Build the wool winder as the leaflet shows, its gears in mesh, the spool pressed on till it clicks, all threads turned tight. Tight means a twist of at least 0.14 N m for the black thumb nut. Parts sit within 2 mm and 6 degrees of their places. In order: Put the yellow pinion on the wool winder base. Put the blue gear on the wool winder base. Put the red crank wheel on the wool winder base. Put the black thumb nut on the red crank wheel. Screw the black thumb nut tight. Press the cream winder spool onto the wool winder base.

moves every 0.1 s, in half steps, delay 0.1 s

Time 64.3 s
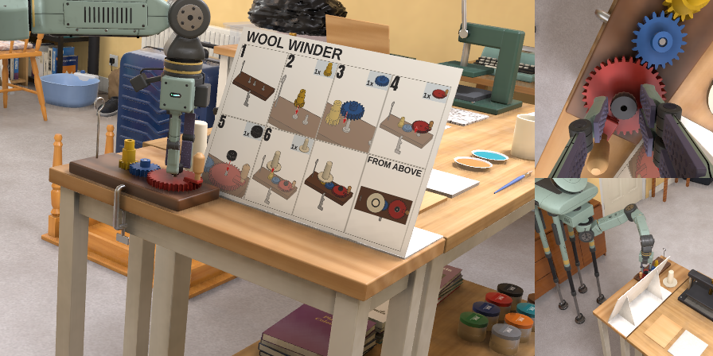C516 R471597589500600500510500599032e386543558

hold
hold
hold
hold
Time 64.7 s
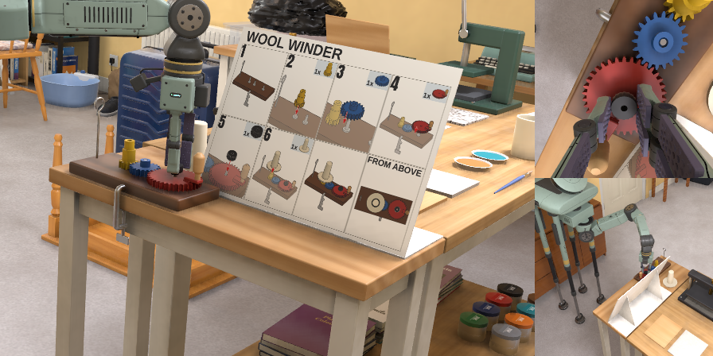C516 R471597589500600500510500599025e386543558

hold
R500500500500508500500
R500500500500546500500
R500500500500586500500
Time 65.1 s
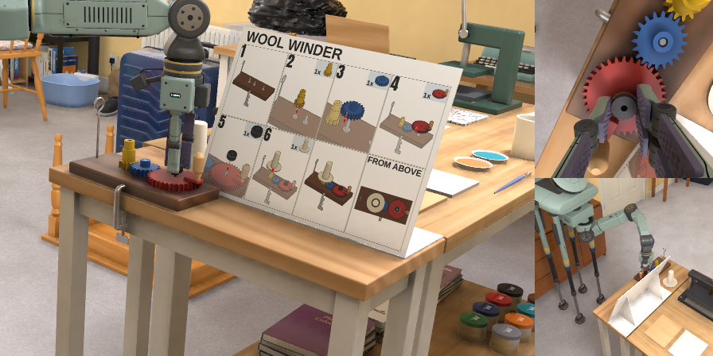C516 R471597589500600500515500599025e386544558

R500500500500610500500e501534513
R500500500498614501500
R501500502498616501500
R500500500500616500500
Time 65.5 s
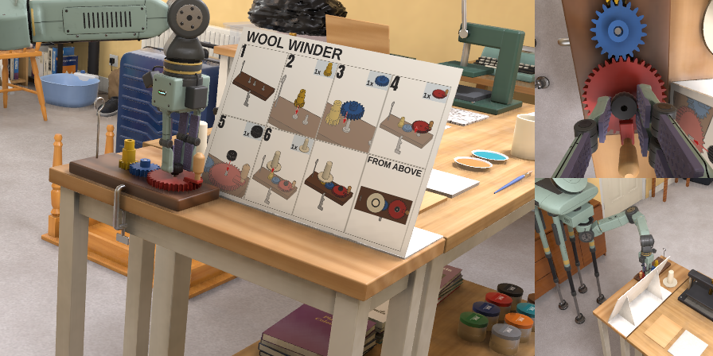C516 R471597589500600500579500562025e386550560

R500500500500614500500
R501500502500614500500
R501500502500616500500
R501500502500614500500e503506503
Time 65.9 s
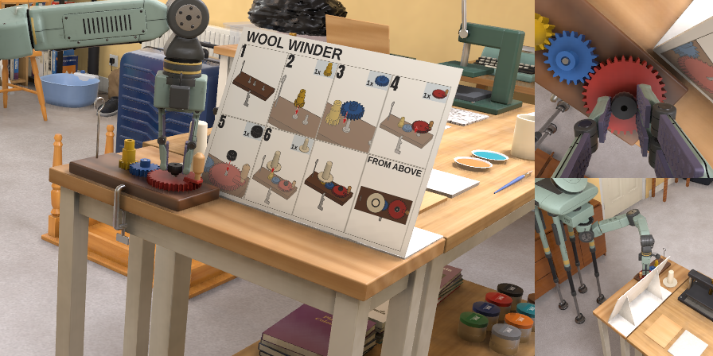C516 R471597589500600500599500485025e386555562

R500500500500612500500e502494499
R500500500500614500500
R500500500500616500500
R500500500500614500500e502494499
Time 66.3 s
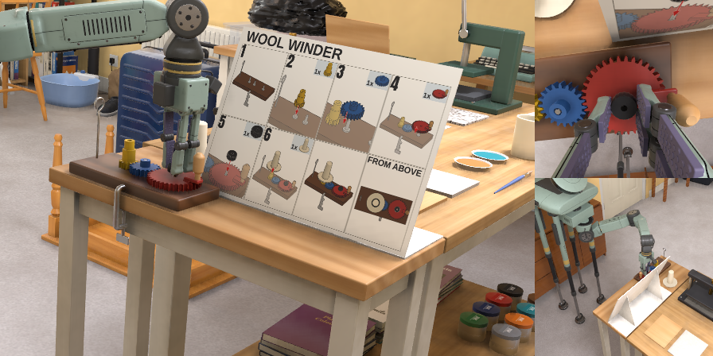C516 R470597589500600500558500419025e386556562

R500500500500616500500
R500500500500616500500
R500500500500614500500e501506502
R500500500502614499500e498488496
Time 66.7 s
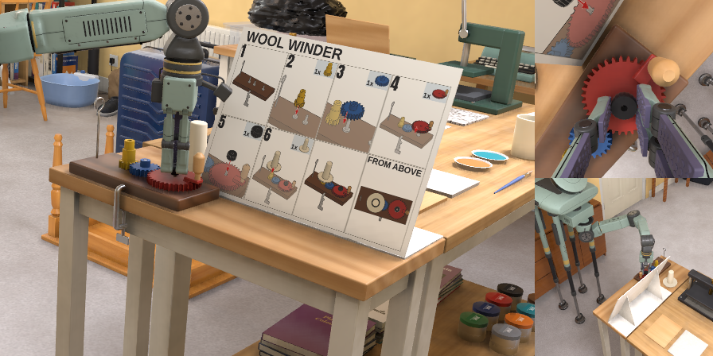C516 R471597589500600500481500402025e386556562

R500500500502614499500
R500500500500614500500
R500500500500616500500e500500500
R500500500502612499500e497488497
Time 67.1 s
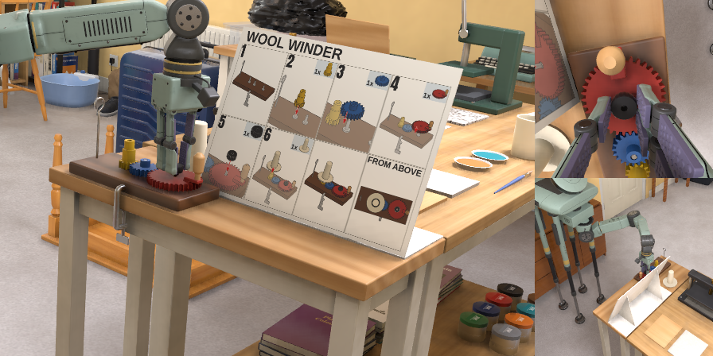C516 R471597589500600500416500446025e387556562

R500500500502614499500
R500500500500614500500
R500500500500614500500e499494498
R500500500500616500500
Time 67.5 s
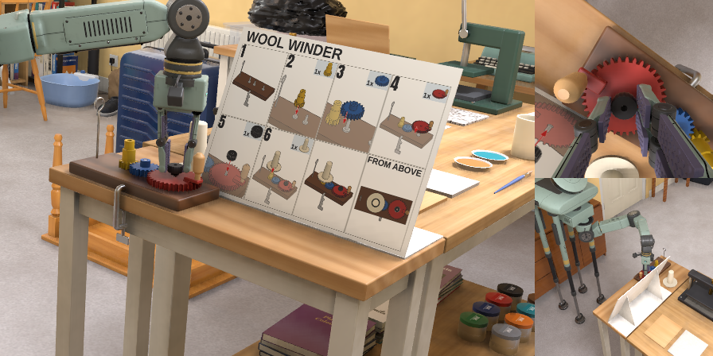C516 R471597589500600500403500523025e386555562

R500500500500614500500e500502500
R500500500500606500500
R500500500500572500500
hold
